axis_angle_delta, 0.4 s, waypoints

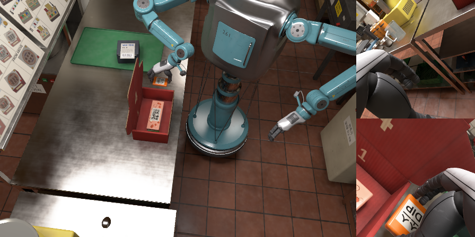R 421 -205 973, 0 0 -100, 55 -84 0, 68, tips 15 8 124, 21 93 127, 4 90 125. L 355 392 992, 13 -5 -99, -93 34 -14, 60, tips 15 -9 125, 21 -84 125, 4 -85 125. Base. Camera 1171 391 2115, -46 -29 -84, -59 80 4

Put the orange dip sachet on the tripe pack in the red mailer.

right position: 10.4 5.7 -0.4; rotation: 0.10 -0.11 -0.99 2.5; gripper: 5.3; thumb: 0.0 1.0 -0.1; index: 0.0 -0.1 0.0; middle: 0.0 -1.0 -0.1
left position: 0.0 0.0 0.0; rotation: -0.96 -0.22 -0.18 0.1; gripper: 6.0; thumb: 0.0 0.0 0.0; index: 0.0 0.0 0.0; middle: 0.0 0.0 0.0
base: 0.0 0.0 0.0
